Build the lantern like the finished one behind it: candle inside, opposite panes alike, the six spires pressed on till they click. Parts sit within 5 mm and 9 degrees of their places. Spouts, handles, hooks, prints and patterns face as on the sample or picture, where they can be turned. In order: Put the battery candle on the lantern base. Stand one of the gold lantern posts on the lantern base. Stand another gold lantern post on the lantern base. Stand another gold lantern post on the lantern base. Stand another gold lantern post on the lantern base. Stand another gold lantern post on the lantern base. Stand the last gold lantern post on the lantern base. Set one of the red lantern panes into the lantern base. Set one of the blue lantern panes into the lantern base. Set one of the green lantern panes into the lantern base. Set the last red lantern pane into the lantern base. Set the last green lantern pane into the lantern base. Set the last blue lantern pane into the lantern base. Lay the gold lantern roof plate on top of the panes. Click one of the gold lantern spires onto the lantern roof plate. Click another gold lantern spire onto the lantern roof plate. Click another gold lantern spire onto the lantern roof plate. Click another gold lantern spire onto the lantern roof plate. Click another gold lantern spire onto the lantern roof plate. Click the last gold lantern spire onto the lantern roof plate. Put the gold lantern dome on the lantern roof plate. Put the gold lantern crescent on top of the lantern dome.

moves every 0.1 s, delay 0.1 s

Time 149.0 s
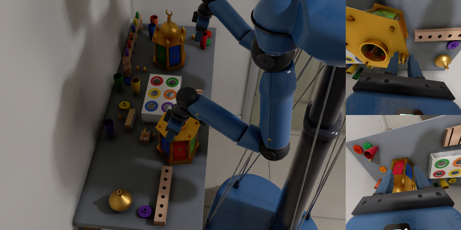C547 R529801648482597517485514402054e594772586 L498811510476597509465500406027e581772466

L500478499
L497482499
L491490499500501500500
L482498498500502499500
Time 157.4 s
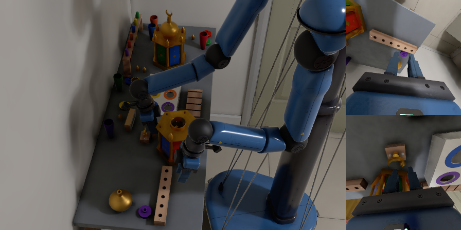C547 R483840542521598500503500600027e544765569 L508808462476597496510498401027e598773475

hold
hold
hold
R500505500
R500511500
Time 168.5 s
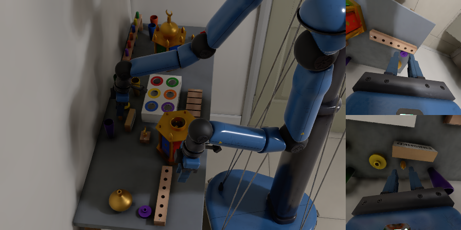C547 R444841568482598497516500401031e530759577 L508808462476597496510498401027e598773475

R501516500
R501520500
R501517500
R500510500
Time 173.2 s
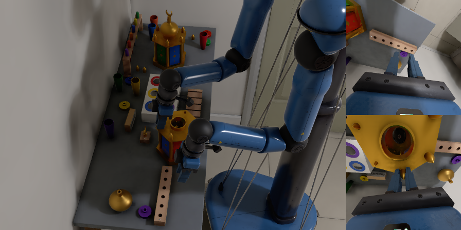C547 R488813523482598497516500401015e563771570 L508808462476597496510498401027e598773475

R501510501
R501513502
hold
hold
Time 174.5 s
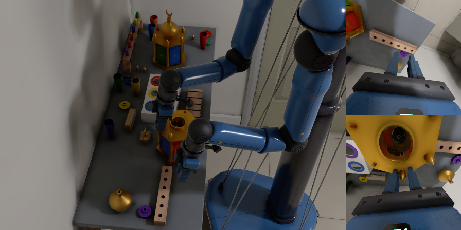C547 R488814523482598497516500401026e563771571 L508808462476597496510498401027e598773475

hold
hold
R500493500
R500486500
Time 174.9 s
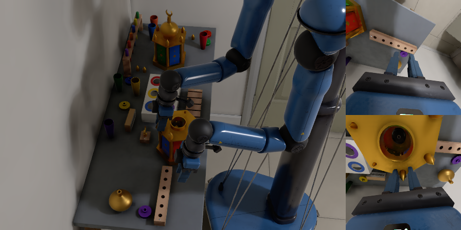C547 R489813523483598497516500401026e563771571 L508808462476597496510498401027e598773475

R500479500
R500476502
R499482508500502499500
R497490517500503499500
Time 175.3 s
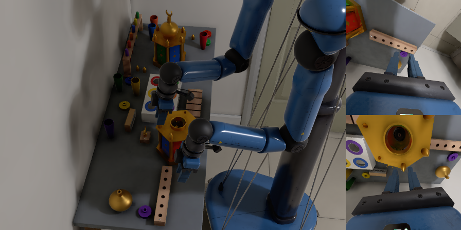C547 R488804524482598497516500401026e562771570 L508808462476597496510498401027e598773475

R494499531500505500500
R493505542500508500504
R492509549500509499500
R491512552501510499500
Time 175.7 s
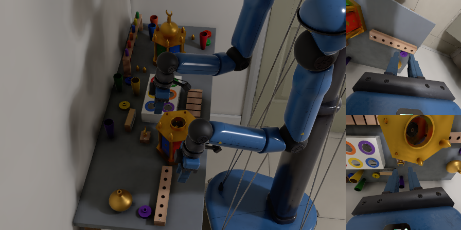C547 R486804539483599498506499400027e563771573 L508808462476597496510498401027e598773475

R491513552501510500500
R491513552501510500500
R490513553500510500500
R490513553500510500500
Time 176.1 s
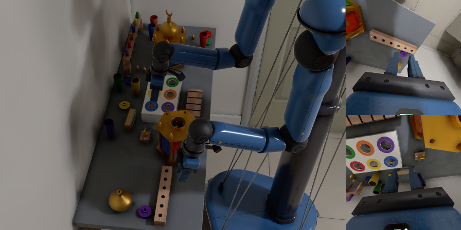C547 R482810562484599501491499400030e566772578 L508808462476597496510498401027e598773475

R491514553501510500500
R490514552501509500500
R490514552501509500500
R490513553501510500500
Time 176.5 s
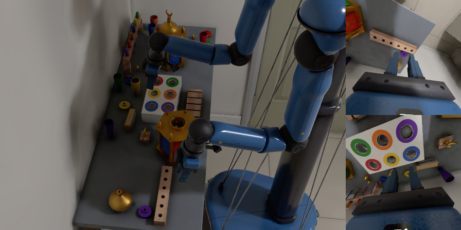C547 R478816586485599503477499403030e566772581 L508808462476597496510498401027e598773475

R490513553501510501500
R490514552501510501500
R490515552501510500500
R490515552501510500500
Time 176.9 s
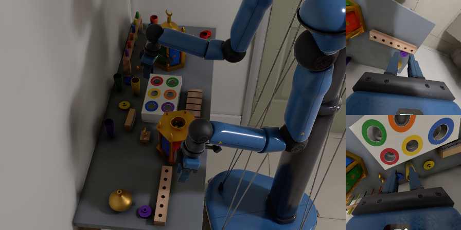C547 R474823609485599506462500408030e561771585 L508808462476597496510498401027e598773475

R490515552501510501500
R490515552501509501500
R490516550501509500500
R491517545501509500500
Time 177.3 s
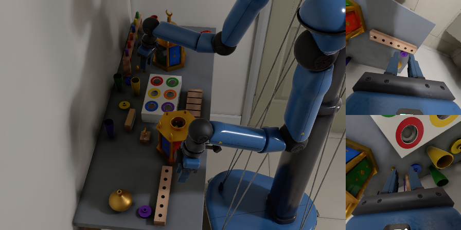C547 R470830632486599508449500414030e552768593 L508808462476597496510498401027e598773475

R493519533501506501500
R496520521501504501500
R498517510
R499511503
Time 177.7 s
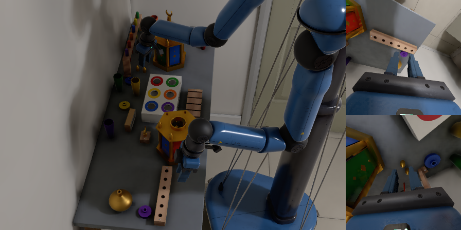C547 R467838645486599510441500419030e544764600 L508808462476597496510498401027e598773475

hold
hold
R500500499
hold
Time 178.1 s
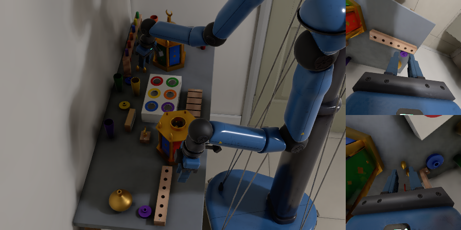C547 R467840645486598510442500419030e543764601 L508808462476597496510498401027e598773475

hold
hold
R500504499
R500510499
R500517499
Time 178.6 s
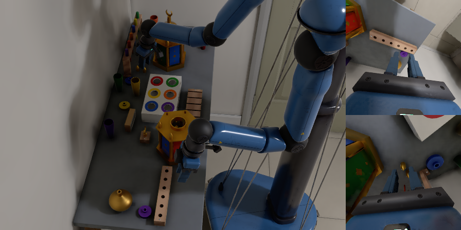C547 R467843645486598510442500419030e543763601 L508808462476597496510498401027e598773475

R500520499
R500516500
R500510500
R500504500
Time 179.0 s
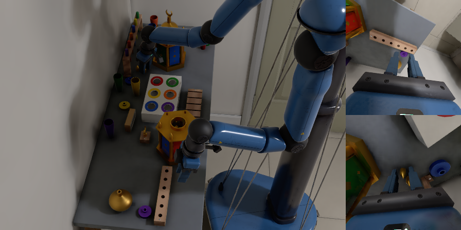C547 R467850645486598510442500419030e540762603 L508808462476597496510498401027e598773475

R500501500
hold
R500500500500500500469
R500499500
hold
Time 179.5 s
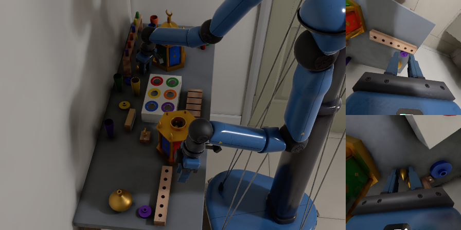C547 R467850645486598511442500419030e540762603 L508808462476597496510498401027e598773475

hold
hold
hold
hold
hold
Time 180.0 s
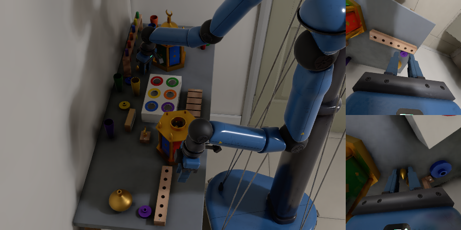C547 R467850645486598510442500419016e540762603 L508808462476597496510498401027e598773475

hold
hold
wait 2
R500494500
R501487499
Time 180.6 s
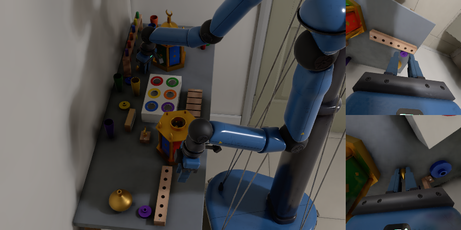C547 R467849645486598510442500419015e540762602 L508808462476597496510498401027e598773475

R503480494500499500500
R506475486
R511473474500497500500
R516474464500496500500
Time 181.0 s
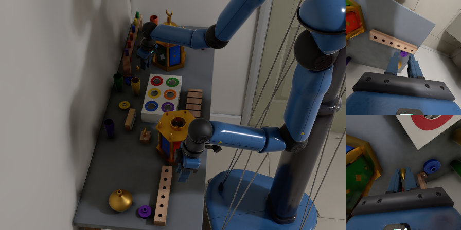C547 R470839638486598510444500417015e548767597 L508808462476597496510498401027e598773475

R519476459499496500500
R520477457499495499500
R520478456500495499500
R520479456500495500500
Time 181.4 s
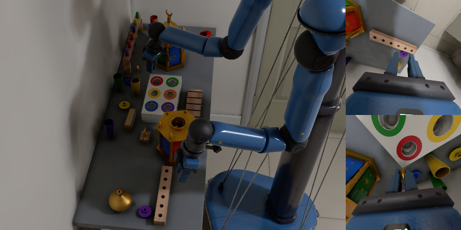C547 R477830622485598509449500414015e559771589 L508808462476597496510498401027e598773475

R520480455499495500500
R520480455499495500500
R520481455499495500500
R521483454500495499500
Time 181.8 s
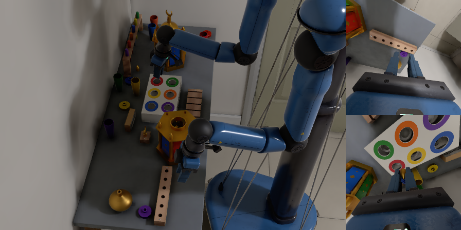C547 R487819600484598508456500410015e574773582 L508808462476597496510498401027e598773475

R521484454500495499500
R520484454499495500500
R520485454499495500500
R521486453499495500500
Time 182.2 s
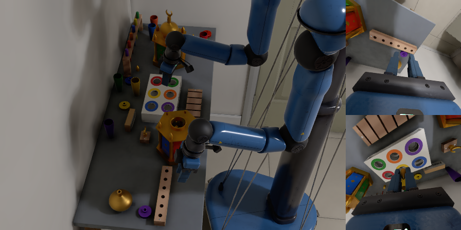C547 R496812580484598507463500407015e583773582 L508808462476597496510498401027e598773475

R521487453499495500500
R521487453499495499500
R521488453500495499500
R520490454500495500500
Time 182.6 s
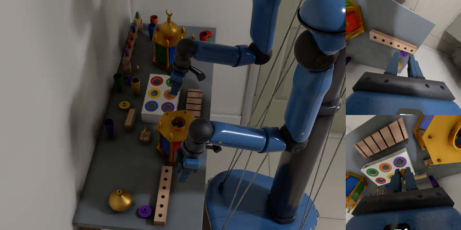C547 R504807562483598506469500405015e586773584 L508808462476597496510498401027e598773475

R518492459499495500500
R515495465499496500500
R511502474499497500500
R507508483
